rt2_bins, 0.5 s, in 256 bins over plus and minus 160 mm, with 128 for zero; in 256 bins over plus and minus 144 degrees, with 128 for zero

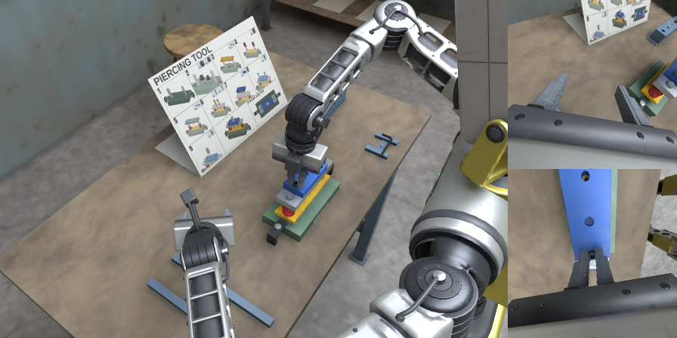R 384 -37 137, 0 0 -100, -99 -11 0, 12. L 489 170 159, 51 -64 -57, -78 -63 0, 76. Base. Camera 115 562 879, 37 -57 -73, -84 -54 0

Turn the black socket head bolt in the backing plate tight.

0 128 128 128 128 128 128 193 128 128 128 128 128 128 79 128 128 128
